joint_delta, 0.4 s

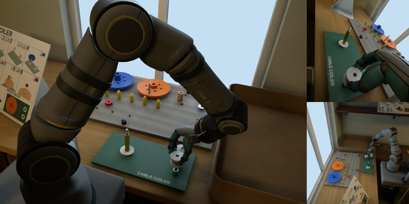R joints 49 25 -6 112 36 69 -116, 300 -196 88, -23 15 -96, 71 70 -6, 33, tips 12 16 105, 20 61 105, 5 61 105. Torso joints 574. Base. Camera -213 -290 613, 78 26 -56, 34 -94 4

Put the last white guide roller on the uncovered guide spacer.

R519514502495516514470485t500507499i499496499m500496499 B500500500
